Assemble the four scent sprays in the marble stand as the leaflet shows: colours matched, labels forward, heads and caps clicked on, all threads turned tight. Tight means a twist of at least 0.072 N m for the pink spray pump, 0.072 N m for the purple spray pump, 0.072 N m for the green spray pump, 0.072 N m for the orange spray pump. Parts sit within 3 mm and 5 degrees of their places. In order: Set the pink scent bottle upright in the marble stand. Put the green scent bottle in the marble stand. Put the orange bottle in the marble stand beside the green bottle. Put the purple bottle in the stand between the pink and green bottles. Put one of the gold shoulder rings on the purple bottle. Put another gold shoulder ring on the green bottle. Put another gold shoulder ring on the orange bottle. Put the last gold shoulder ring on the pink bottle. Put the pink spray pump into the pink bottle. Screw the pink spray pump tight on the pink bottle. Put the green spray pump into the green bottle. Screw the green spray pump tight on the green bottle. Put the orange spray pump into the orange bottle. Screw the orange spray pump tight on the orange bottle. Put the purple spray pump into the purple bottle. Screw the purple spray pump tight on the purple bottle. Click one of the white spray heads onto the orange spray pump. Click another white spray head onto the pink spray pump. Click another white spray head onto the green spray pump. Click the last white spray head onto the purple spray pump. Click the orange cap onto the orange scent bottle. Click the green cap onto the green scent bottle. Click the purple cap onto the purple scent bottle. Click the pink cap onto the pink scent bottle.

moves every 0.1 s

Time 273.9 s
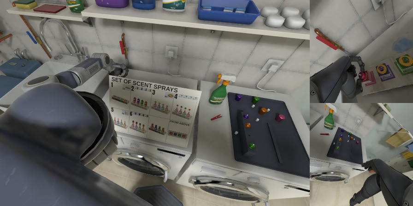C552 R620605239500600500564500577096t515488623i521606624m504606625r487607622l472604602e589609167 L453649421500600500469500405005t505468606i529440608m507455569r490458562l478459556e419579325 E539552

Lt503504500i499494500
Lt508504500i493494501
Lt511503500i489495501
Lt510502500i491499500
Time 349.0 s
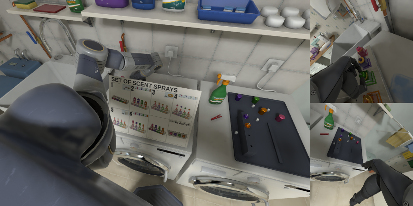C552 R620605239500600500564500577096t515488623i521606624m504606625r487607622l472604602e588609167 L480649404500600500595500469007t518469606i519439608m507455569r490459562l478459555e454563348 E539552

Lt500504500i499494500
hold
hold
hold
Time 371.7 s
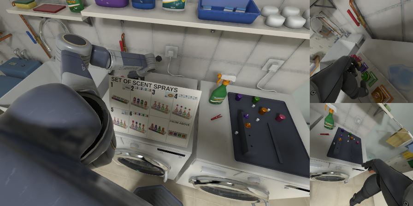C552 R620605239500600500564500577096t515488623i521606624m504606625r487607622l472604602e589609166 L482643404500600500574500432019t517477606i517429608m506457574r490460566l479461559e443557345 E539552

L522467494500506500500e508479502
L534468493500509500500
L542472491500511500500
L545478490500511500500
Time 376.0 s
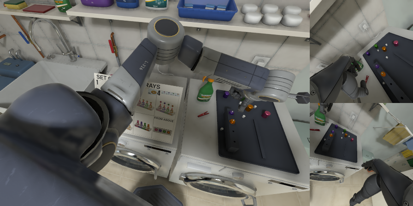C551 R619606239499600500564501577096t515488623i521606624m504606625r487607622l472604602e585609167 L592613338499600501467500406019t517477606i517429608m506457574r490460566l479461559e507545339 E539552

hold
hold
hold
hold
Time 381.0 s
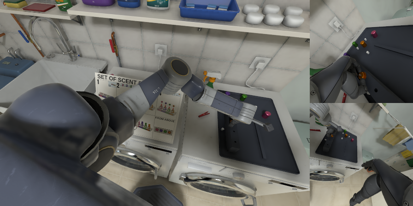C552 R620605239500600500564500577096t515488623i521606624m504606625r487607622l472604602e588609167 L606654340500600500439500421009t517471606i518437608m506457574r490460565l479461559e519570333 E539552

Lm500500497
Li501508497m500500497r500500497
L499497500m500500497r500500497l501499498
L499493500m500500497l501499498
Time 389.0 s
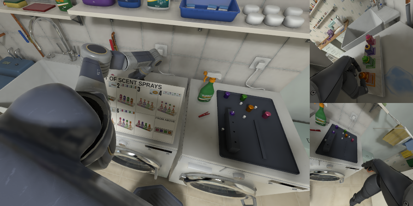C552 R620605239500600500564500577096t515488623i521606624m504606625r487607622l472604602e589609166 L477648400500600500600500503014t518473606i517433608m506455567r490458560l479460554e456567349 E539552

Lt501497500i501504499m500500502r500500501l500500501
Lt500493499i501508498
Lt500490498i502511497r500500501
Lt498491498l500500501
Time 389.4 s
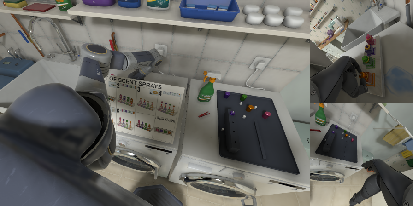C552 R620605239500600500564500577096t515488623i521606624m504606625r487607622l472604602e588609166 L477648401500600500600500503009t518470607i518438608m506455568r490458561l479460555e456567349 E539552

hold
Lt498492497m500500501
Lt498492497i503509496
Lt497491497i504509496r500500501
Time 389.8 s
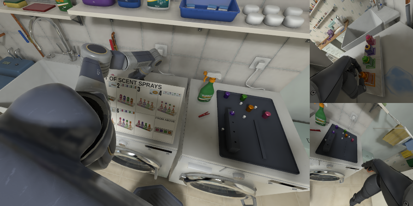C552 R620605239500600500564500577096t515488623i521606624m504606625r487607622l472604602e588609166 L477648401500600500600500503007t514469606i520439608m506455569r490458562l478460556e456567349 E539552

Lt497491497i504508497
Lt497491497
Lt499490497i501509497
hold
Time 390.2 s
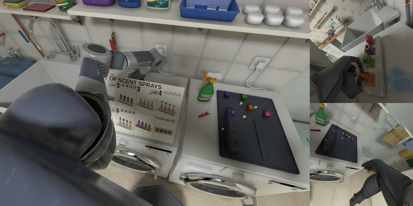C552 R620605239500600500564500577096t515488623i521606624m504606625r487607622l472604602e588609166 L477648401500600500600500503003t507466606i526442608m506455569r490458562l478460556e456567349 E539552

Lt498500500i503500500
Lt496503500i503496500
Lt496504500i503495500
Lt501504501i500495501
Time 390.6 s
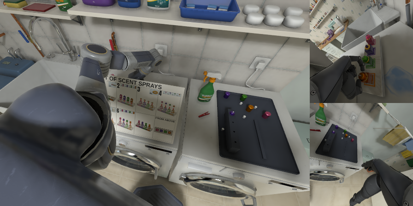C552 R620605239500600500564500577096t515488623i521606624m504606625r487607622l472604602e589609166 L477648400500600500600500503007t504468606i530439608m506455569r490458562l478460556e456567349 E539552

Lt507504501i494495501
L500500499t512504501i489495500
R500500499 Lt513504501i490497500
Lt508500500i494501499
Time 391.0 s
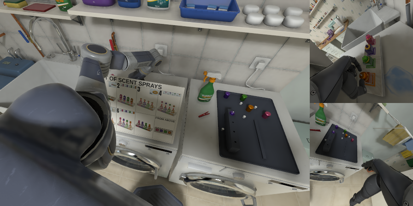C552 R620605239500600500564500577096t515488623i521606624m504606625r487607622l472604602e588609167 L477648401500600500600500503013t516472606i519433608m506455569r490458562l478460556e456567349 E539552

Lt504496499i498507498
Lt502491498i501510497
Lt500492498i502510497
Lt499493499
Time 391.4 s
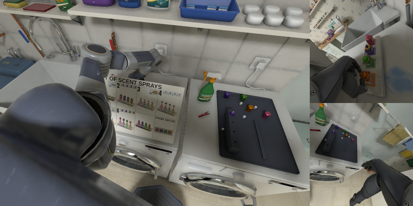C552 R620605239500600500564500577096t515488623i521606624m504606625r487607622l472604602e588609167 L477648401500600500600500503009t517470606i518437608m506455569r490458562l478460556e456567349 E539552

hold
Lt498492498i503509497
Lt497492497i503509496
Lt497491497i504509496
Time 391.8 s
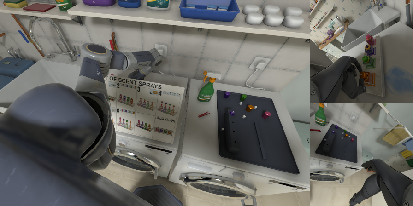C552 R620605239500600500564500577096t515488623i521606624m504606625r487607622l472604602e588609167 L477648401500600500600500503008t513469607i521438609m506455569r490458562l478460556e456567349 E539552

Lt498490497i503510495
Lt499490498i502511496
Lt500490498
Lt498499500i502502499
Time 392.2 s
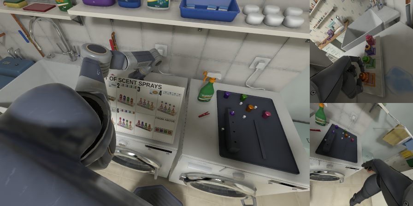C552 R620605239500600500564500577096t515488623i521606624m504606625r487607622l472604602e589609167 L477648401500600500600500503003t506466607i528441609m506455569r490458562l478460556e456567349 E539552

Lt497502500i502499499
Lt497504500i503497499
Lt499504501i501496500
Lt505505501i496495500
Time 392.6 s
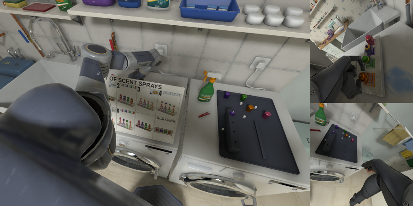C552 R620605239500600500564500577096t515488623i521606624m504606625r487607622l472604602e589609166 L477648401500600500600500503007t504468606i530438608m506455569r490458562l478460556e456567349 E539552

Lt510505501i490495500
Lt513505501i488496500
Lt510502500i492499500
Lt506497499i497504499
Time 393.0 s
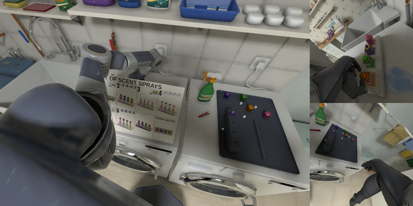C552 R620605239500600500564500577096t515488623i521606624m504606625r487607622l472604602e588609167 L477648400500600500600500503013t517472606i518434608m506455569r490458562l478460556e456567349 E539552

Lt503493499i501509498
Lt501491498i501511497
Lt499493499
Lt498493499i501509497
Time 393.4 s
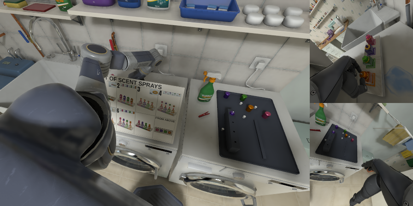C552 R620605239500600500564500577096t515488623i521606624m504606625r487607622l472604602e588609167 L477648401500600500600500503008t517469606i518437609m506455569r490458562l478460556e456567349 E539552

Lt498493498i503509496
Lt497492498
Lt497492497i504509495
Lt497491497i503510495
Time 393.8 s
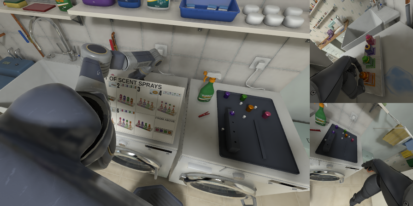C552 R620605239500600500564500577096t515488623i521606624m504606625r487607622l472604602e588609167 L477648401500600500600500503007t511468606i522438609m506455569r490458562l478460556e456567349 E539552

Lt499490497i503510496
Lt500490498i502510496
Li500510496
Lt497501500i502501499
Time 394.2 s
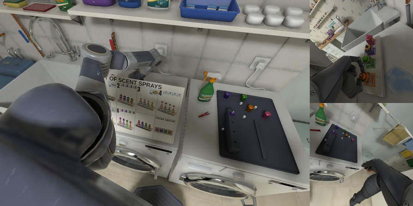C552 R620605239500600500564500577096t515488623i521606624m504606625r487607622l472604602e589609167 L477648401500600500600500503002t507465606i528441609m506455569r490458562l478460556e456567349 E539552

Lt496504500i502497499
Li502496499
Lt502505501i499495500
Lt509505501i493495501
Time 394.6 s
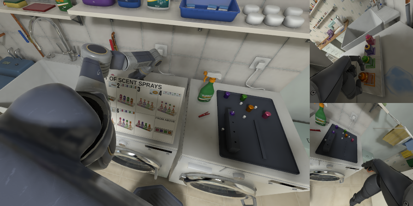C552 R620605239500600500564500577096t515488623i521606624m504606625r487607622l472604602e589609166 L477648400500600500600500503008t505469606i529437608m506455569r490458562l478460556e456567349 E539552

Lt513505501i488495501
Lt512503500i490498500
Lt507499499i495502499
Lt502494499i499508498
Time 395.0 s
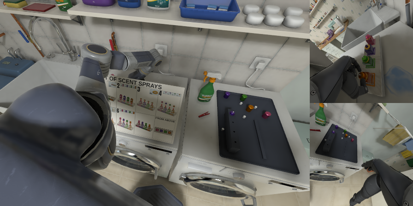C552 R620605238500600500564500577096t515488623i521606624m504606625r487607622l472604602e589609166 L477648400500600500600500503012t518472606i518435608m506455569r490458562l478460556e456567348 E539552

Lt501491498i501511497
Lt498491498
hold
Lt498493497i502507497
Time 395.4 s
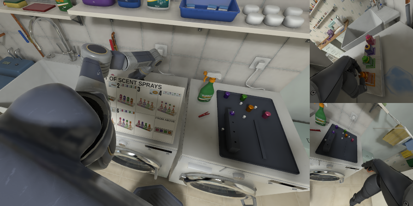C552 R620605239500600500564500577096t515488623i521606624m504606625r487607622l472604602e588609166 L477648401500600500600500503007t517469607i518439608m506455569r490458562l478460556e456567349 E539552

Lt498493497i503507497
Lt497492497i504508497
Lt496491498
Li503509497
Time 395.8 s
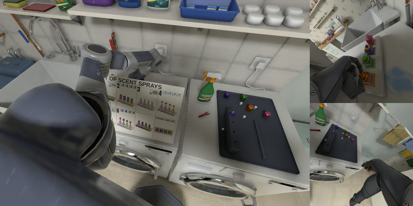C552 R620605239500600500564500577096t515488623i521606624m504606625r487607622l472604602e588609166 L477648401500600500600500503005t511468607i523440608m506455569r490458562l478460556e456567349 E539552

Lt498490498
Lt500490497i500508497
Lt497499500i502500500
L499501499t497503500i504497500
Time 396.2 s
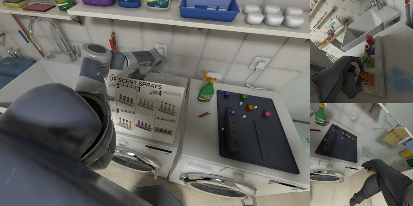C552 R620605239500600500564500577096t515488623i521606624m504606625r487607622l472604602e588609166 L477648401500600500600500503002t506465607i527442608m506455569r490458562l478460556e456567349 E539552

Lt497504500i504496500
Lt500504500i501495500
Lt506505500i495494500
Lt511505500i489495500
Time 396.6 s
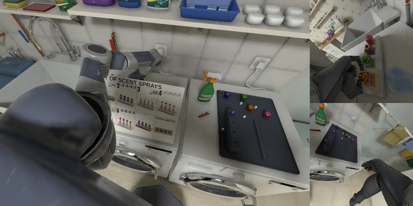C552 R620605238500600500564500577096t515488623i521606624m504606625r487607622l472604602e589609166 L477648400500600500600500503010t508470606i527435608m506455569r490458562l478460556e456567349 E539552

Lt513504500i489496500
Lt509500500i493500500
Lt504496499i498506499
Lt501492499i501510498
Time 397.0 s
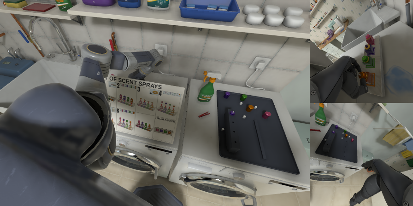C552 R620605238500600500564500577096t515488623i521606624m504606625r487607622l472604602e588609166 L477648400500600500600500503010t519471606i518437608m506455569r490458562l478460556e456567349 E539552

Lt500491498i501510497
Lt498492498
Lt497493498i501507498
Lt497493498i503507498
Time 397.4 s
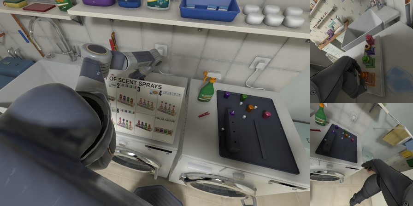C552 R620605239500600500564500577096t515488623i521606624m504606625r487607622l472604602e588609166 L477648401500600500600500503007t516469607i518439608m506455569r490458562l478460556e456567349 E539552

Lt497492497
Lt497492497i504508497
Lt497491497
Lt497490497i502509497
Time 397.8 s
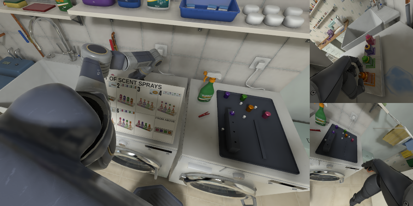C552 R620605239500600500564500577096t515488623i521606624m504606625r487607622l472604602e588609166 L477648401500600500600500503005t510468607i524440608m506455569r490458562l478460556e456567349 E539552

hold
Lt501490497
Lt497501500i503499500
Lt496503500i504496500
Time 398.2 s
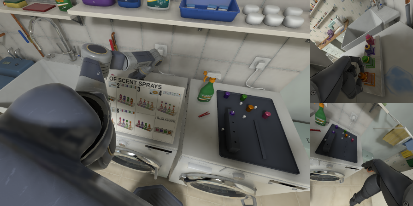C552 R620605239500600500564500577096t515488623i521606624m504606625r487607622l472604602e588609166 L477648401500600500600500503003t506466606i527442608m506455569r490458562l478460556e456567349 E539552

Lt498504500i504495500
Lt503505500i498494500
Lt510505500i492494500
Lt513504500i488496500
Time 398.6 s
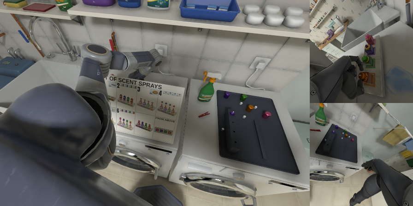C552 R620605238500600500564500577096t515488623i521606624m504606625r487607622l472604602e589609166 L477648400500600500600500503012t511472606i524434608m506455569r490458562l478460556e456567349 E539552

Lt510502500
Lt506498500i496503500
Lt502493499i500508499
Lt500490498i501511497
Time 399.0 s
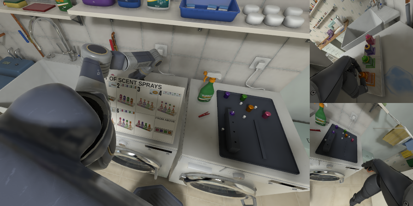C552 R620605238500600500564500577096t515488623i521606624m504606625r487607622l472604602e588609166 L477648400500600500600500503010t519470606i518437608m506455569r490458562l478460556e456567349 E539552

Lt498492498i501509497
hold
Lt498493497i502507497
Lt497493497i503507497
